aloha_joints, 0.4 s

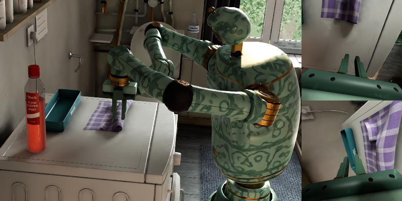R joints 119 48 -110 142 74 -124 64, 526 -226 108, 85 -25 -46, -44 13 -89, 18. L joints 118 18 -90 84 -115 116 -78, 544 56 119, 0 -1 -100, -96 28 0, 18. Torso joints 211. Base. Camera 753 1631 853, -18 -90 -39, -98 17 6
[2.064, 0.312, -1.580, 1.465, -2.013, 2.026, -1.370, 0.17, 2.080, 0.841, -1.922, 2.482, 1.285, -2.166, 1.119, 0.17, 0.211, 0.000, 0.000, 0.000]

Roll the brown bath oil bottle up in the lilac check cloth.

[2.072, 0.325, -1.583, 1.473, -2.009, 2.035, -1.378, 0.17, 1.896, 0.698, -2.036, 2.458, 1.116, -2.700, 1.544, 0.17, 0.210, 0.000, 0.000, 0.000]
